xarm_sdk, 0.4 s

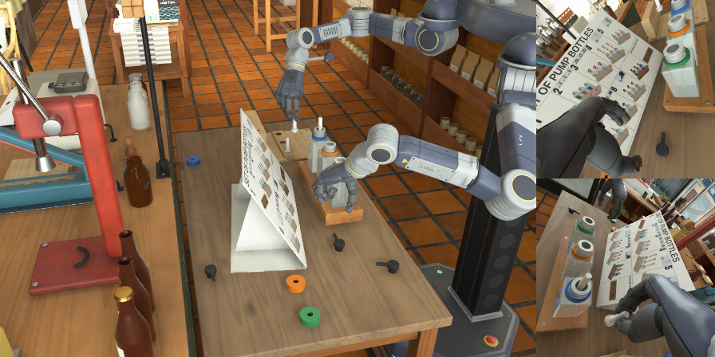R 535 -204 196, 0 -1 -100, 50 87 -1, 3, tips 15 36 124, 24 54 125, 7 53 126, -10 42 56, -22 42 51. L 536 217 144, 0 0 -100, -64 77 0, 57, tips 15 -11 124, 24 -83 126, 7 -83 126, -10 -40 66, -21 -39 60. Base. Camera 907 1217 861, -17 -84 -52, -98 21 -2
right.set_servo_cartesian([534.9, -204.3, 195.6, -179.7, 0.1, 150.1])
right.set_gripper_position(27)
right.move_thumb(15.4, 35.5, 124.4)
right.move_index(24.3, 53.9, 125.4)
right.move_middle(6.6, 53.3, 125.7)
right.move_ring(-9.7, 42.0, 56.3)
right.move_little(-21.7, 41.6, 51.2)
left.set_servo_cartesian([536.2, 217.5, 144.0, -179.9, -0.4, -140.2])
left.set_gripper_position(509)
left.move_thumb(15.0, -10.7, 124.4)
left.move_index(23.7, -82.9, 125.6)
left.move_middle(6.6, -83.4, 125.6)
left.move_ring(-9.9, -40.3, 66.2)
left.move_little(-21.1, -39.5, 59.9)
base.move(0.0, 0.0, 0.0)

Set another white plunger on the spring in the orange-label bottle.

right.set_servo_cartesian([498.4, -100.5, 230.1, -180.0, 0.0, 150.0])
right.set_gripper_position(0)
right.move_thumb(14.9, 45.5, 121.4)
right.move_index(22.9, 49.6, 123.8)
right.move_middle(5.8, 47.9, 123.0)
right.move_ring(-9.8, 42.2, 56.1)
right.move_little(-21.4, 41.6, 51.2)
left.set_servo_cartesian([536.3, 217.7, 144.4, -179.9, -0.4, -140.2])
left.set_gripper_position(512)
left.move_thumb(15.1, -9.9, 124.4)
left.move_index(23.6, -83.1, 125.6)
left.move_ring(-9.9, -40.3, 65.7)
left.move_little(-21.7, -39.6, 59.5)
base.move(-0.1, 0.1, 0.0)
